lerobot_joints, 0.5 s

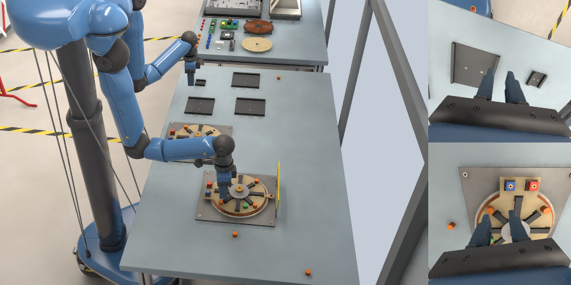R joints 13 1 107 0 -109 -18, 429 -295 936, 0 1 -100, -9 100 1, 36. L joints 43 -11 123 0 -112 -43, 279 404 957, 0 0 -100, -1 100 0, 26. Torso joints 792. Base. Camera 411 -1471 2174, -1 76 -65, 100 1 0
{"right_j1.pos": 13.0, "right_j2.pos": 1.4, "right_j3.pos": 107.0, "right_j4.pos": 0.4, "right_j5.pos": -108.6, "right_j6.pos": -17.7, "right_grip.pos": 39, "left_j1.pos": 43.5, "left_j2.pos": -11.1, "left_j3.pos": 123.5, "left_j4.pos": 0.0, "left_j5.pos": -112.4, "left_j6.pos": -42.9, "left_grip.pos": 27, "t1.pos": 792.1, "forward.pos": 0.0, "left.pos": 0.0, "turn_left.pos": 0.0}

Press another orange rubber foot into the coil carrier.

{"right_j1.pos": 27.8, "right_j2.pos": 13.0, "right_j3.pos": 91.2, "right_j4.pos": 0.0, "right_j5.pos": -103.9, "right_j6.pos": -30.8, "right_grip.pos": 39, "left_j1.pos": 43.5, "left_j2.pos": -11.1, "left_j3.pos": 123.5, "left_j4.pos": -0.1, "left_j5.pos": -112.4, "left_j6.pos": -43.0, "left_grip.pos": 27, "t1.pos": 792.1, "forward.pos": 0.1, "left.pos": -0.1, "turn_left.pos": 0.0}
